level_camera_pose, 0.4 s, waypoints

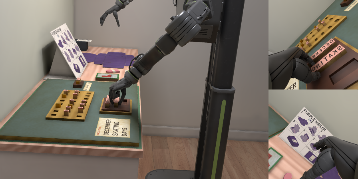R -125 243 2006, 0 100 0, -100 0 0, 81, tips 13 -10 103, 18 89 104, 3 90 105, -11 90 102, -24 88 86. L -47 492 1367, -3 100 -2, 100 3 4, 9, tips 13 -25 104, 13 -55 105, 6 -38 52, -9 -36 47, -18 -35 43. Base. Camera 1343, 2 30 95, 100 -6 0
R469561751500600500400500500081t500500500i500500500m500500500r500500500l500500500 L488623592497600498600503504009t500500500i500500500m500500500r500500500l500500500 B500500500

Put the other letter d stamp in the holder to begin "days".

L485616594497600498600503504014t500504500i500498500m500500502r500501501l501501501
